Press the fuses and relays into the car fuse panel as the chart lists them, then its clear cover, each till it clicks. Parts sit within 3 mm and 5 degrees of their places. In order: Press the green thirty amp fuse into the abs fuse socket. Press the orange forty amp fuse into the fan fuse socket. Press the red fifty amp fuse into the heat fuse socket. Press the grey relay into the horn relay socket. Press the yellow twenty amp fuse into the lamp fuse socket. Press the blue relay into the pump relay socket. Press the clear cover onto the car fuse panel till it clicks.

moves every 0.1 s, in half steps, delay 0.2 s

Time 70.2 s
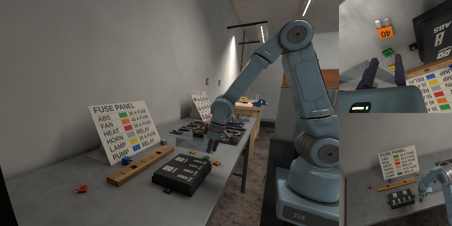C509 R543569422476597509438492422039e603456401

R503516502508494503500
R502510501
R500506500501500498500
hold
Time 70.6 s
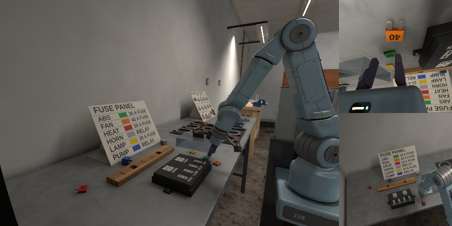C509 R544573422472594517447499415039e601456398

hold
hold
hold
R491506506504498505500
R483510511505496511500
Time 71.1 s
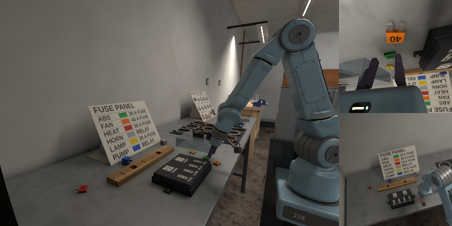C509 R544574422473595517447500415039e600457398

R482518510505496511500
R486524510504498508500
R491520506
R498510503502500501500
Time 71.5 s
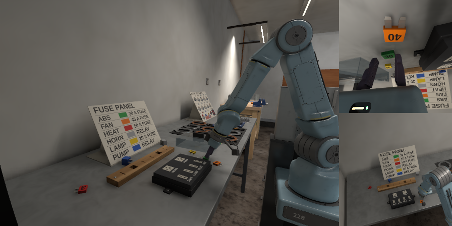C509 R541576424467592520449500414039e596458396

hold
hold
hold
R500502500499500502461
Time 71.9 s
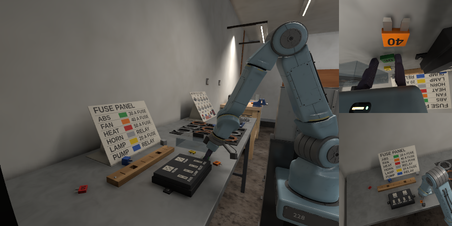C509 R540578425465591521449500414039e592460395

hold
hold
R498502496500500500500
hold
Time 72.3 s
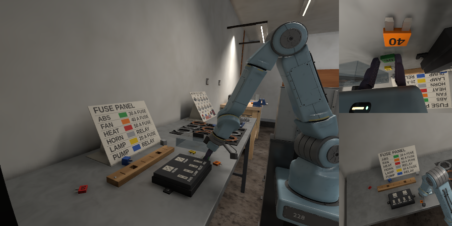C509 R541578425465591521449500414029e592460395

hold
R500498500
R500482500498500499500
R500462500497502498500
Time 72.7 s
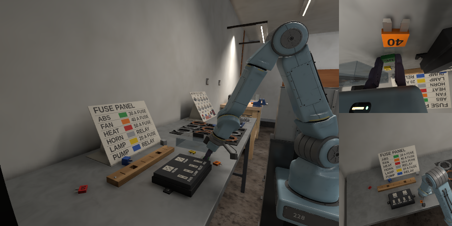C509 R540578425465591521449500414028e593460395

R498456499491508496500
R496462495483512496500
R494466494476518493500
R494470491471522493500
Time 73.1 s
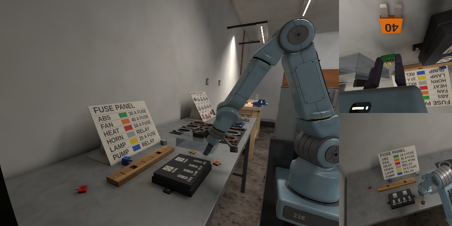C509 R540570424468593516444495417028e602456400

R490470486462526492500
R486468481452534490500
R481470478447538486500
R478472476444538487500
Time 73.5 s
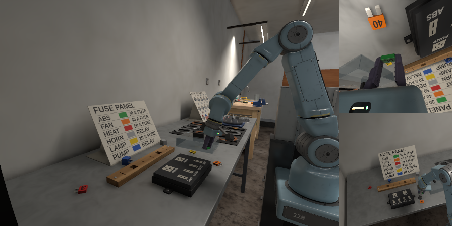C509 R538564422474597499430481431028e605455407

R479478474444538487500
R479482474444540487500
R477488473447540486500
R479492474445540485500
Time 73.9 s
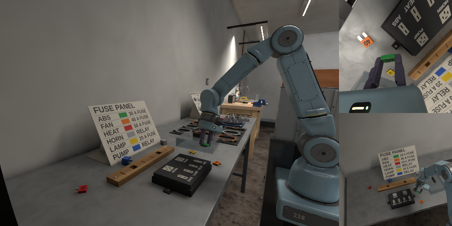C509 R534558417479592467412467466028e603457414

R479496474447538486500
R480498475444540487500
R482502476444540487500
R484504480447540486500
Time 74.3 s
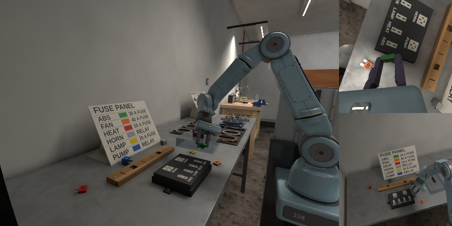C509 R529556411473575439405471507028e598461421

R485508483448538488500
R488510485453534488500
R491516492465526491500
R496520495479516496500
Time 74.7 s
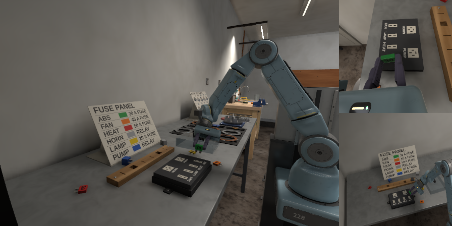C509 R525557406458550424410490543028e593465428

R499518497
R501512498
hold
hold
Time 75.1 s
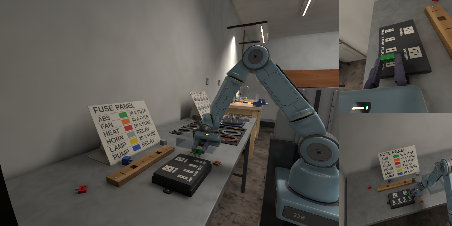C509 R525561405452540422415500553028e589470434

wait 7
R500502500
R502504497
R503508495500498500500
R502510497
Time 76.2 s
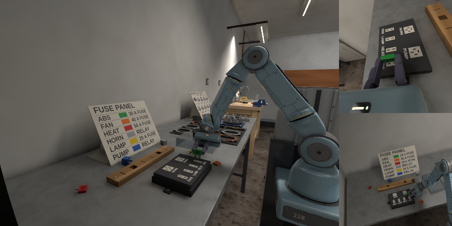C509 R525562405452541422415500553028e589470434

R500510500
R500508500
R500508500
R500508500
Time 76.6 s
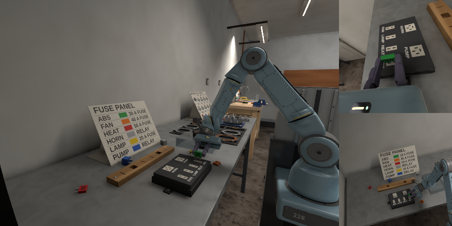C509 R525564405452541422414499552028e587471435

R500510500
R500510500
R500510500
R500512500
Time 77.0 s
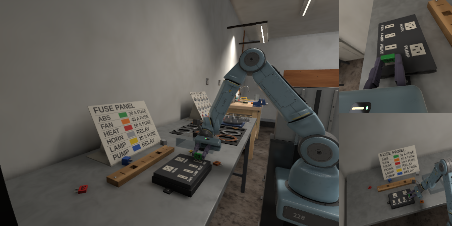C509 R525565405452540422415500552028e586473436

R500514500
R500512500
R500516500
R501518498
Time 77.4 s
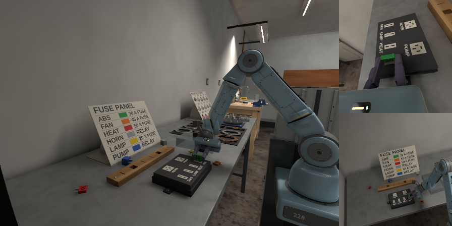C509 R525567405452540422415500552028e585473436

R499520497
R499518497
hold
R500510500504500498500
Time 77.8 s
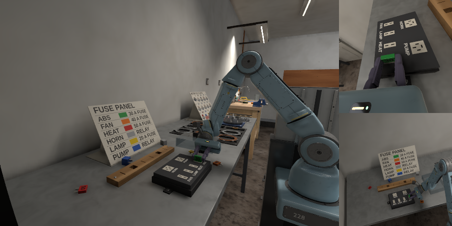C509 R525568405452539421415500552028e584474437

R500504500
R500502500
hold
hold
R500502500502500501513
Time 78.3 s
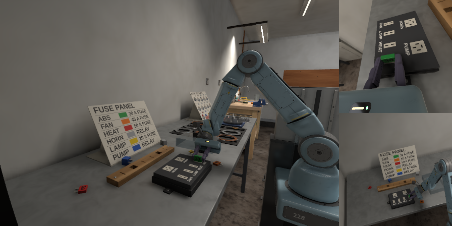C509 R525568404452541422415500552028e585474436

hold
hold
hold
R500500500
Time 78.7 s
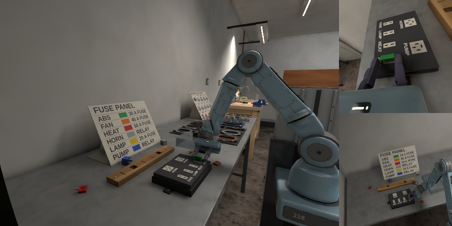C509 R525568405452541422415499552041e585474436

R500498500
R499490502
R499470502
R502462501508500496500
R504472501525500483500
